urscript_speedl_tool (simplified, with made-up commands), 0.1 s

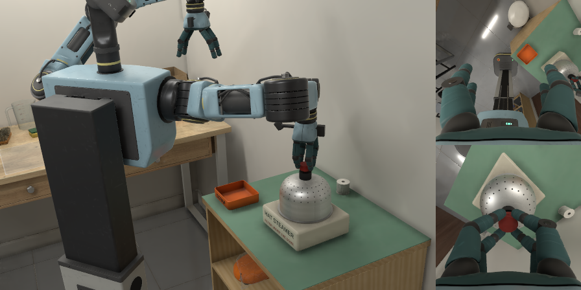R 217 589 1206, 0 100 1, 40 -1 91, 7, tips 19 -11 130, 19 12 130, -19 12 131, -19 -13 131. L -85 318 1546, 0 100 0, 91 0 -42, 112, tips 19 66 131, 19 -66 131, -19 -66 131, -19 66 131. Base. Camera 813, -3 39 92, 100 6 0

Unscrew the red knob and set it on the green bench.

right: speedl(in_tool([0.003, -0.005, 0.005, 0.00, 0.00, 0.23]), a=5)
right: rq_move(243)
right: set_thumb([0.000, -0.070, 0.020])
right: set_index([0.000, 0.085, 0.025])
right: set_middle([0.000, 0.090, 0.030])
right: set_ring([0.000, -0.085, 0.030])
left: speedl(in_tool([-0.003, -0.002, -0.001, 0.00, 0.00, 0.00]), a=5)
left: rq_move(0)
left: set_thumb([0.000, 0.000, 0.000])
left: set_index([0.000, 0.000, 0.000])
left: set_middle([0.000, 0.000, 0.000])
left: set_ring([0.000, 0.000, 0.000])
set_base([0.000, 0.000, 0.00])
